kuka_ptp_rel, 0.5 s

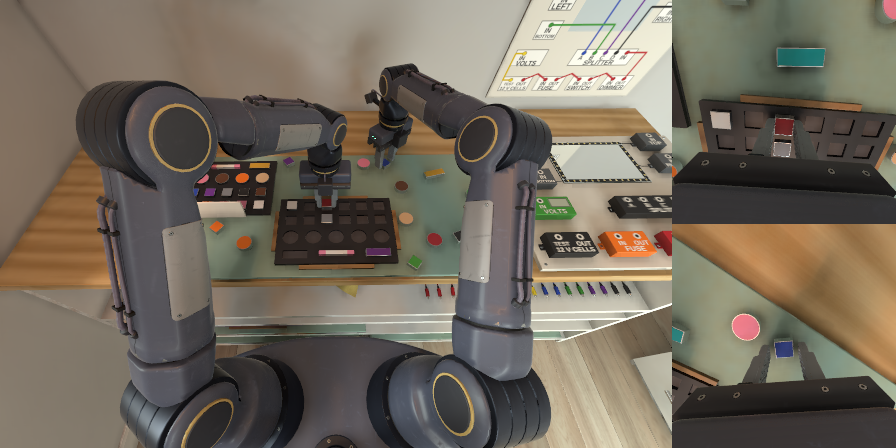R joints -7 58 4 51 -24 75 -22, 638 -146 32, 0 0 -100, 62 -78 0, 38. L joints -29 45 -5 86 -17 59 36, 489 16 37, 0 0 -100, 0 -100 0, 25. Torso joints 409. Base. Head -1 56. Camera 44 -1 610, 55 -1 -84, -1 -100 0

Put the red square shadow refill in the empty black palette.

R: PTP_REL {A1 0.11, A2 0.42, A3 -0.06, A4 0.11, A5 -0.01, A6 -0.46, A7 0.06}
R: GRIP(18.0)
L: PTP_REL {A1 0.21, A2 0.52, A3 -0.12, A4 0.38, A5 -0.11, A6 -0.94, A7 0.04}
L: GRIP(40.0)
